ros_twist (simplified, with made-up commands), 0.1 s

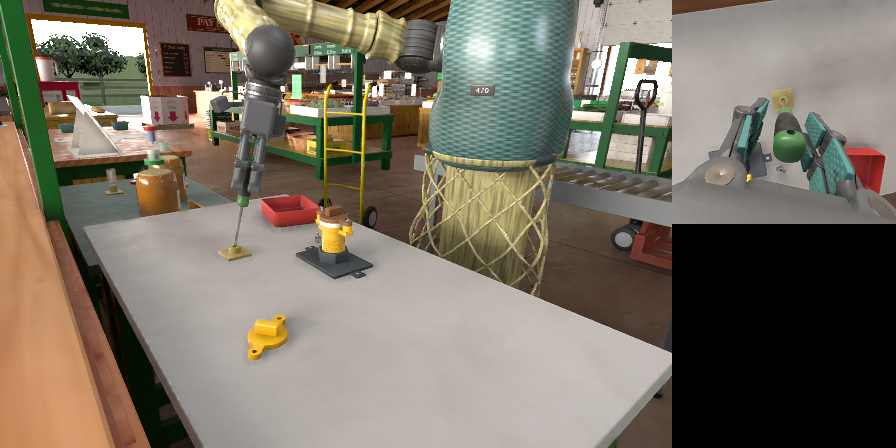R 763 -312 154, 14 -17 -97, -78 -63 0, 50. Camera 1374 209 331, -84 -45 -32, -48 88 2

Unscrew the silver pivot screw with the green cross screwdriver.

twist: {linear: {x: 0.000, y: -0.012, z: 0.010}, angular: {x: 0.17, y: 0.08, z: 0.00}}
gripper: {position: 0.015}
